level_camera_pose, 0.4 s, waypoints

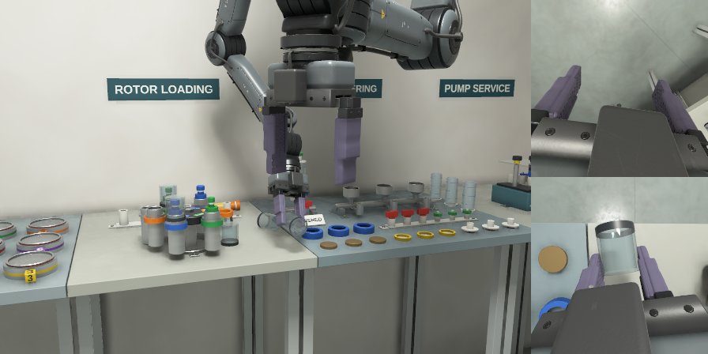R 61 320 1162, 4 85 -52, -88 -22 -42, 45. L 52 93 576, 0 100 0, -72 0 69, 94. Base. Camera 394, 0 18 98, 100 0 0
R515580541504585448412478458045 L513523394500600500428500569094 B500500500

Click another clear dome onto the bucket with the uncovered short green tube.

R513567540492586449440456434034
